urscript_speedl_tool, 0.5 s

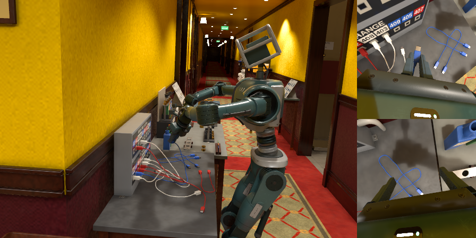R 19 487 2013, -33 94 3, 8 -1 100, 110. L -15 462 1686, -37 81 44, 77 0 64, 15. Base. Camera 645, 1 20 98, 100 -4 0

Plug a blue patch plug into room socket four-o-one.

speedl(in_tool([0.000, 0.000, 0.000, 0.00, 0.00, 0.00]), a=5) # right
rq_move(0) # right
speedl(in_tool([-0.089, -0.155, -0.170, 0.38, 0.01, -0.53]), a=5) # left
rq_move(255) # left
set_base([0.000, 0.000, 0.000])
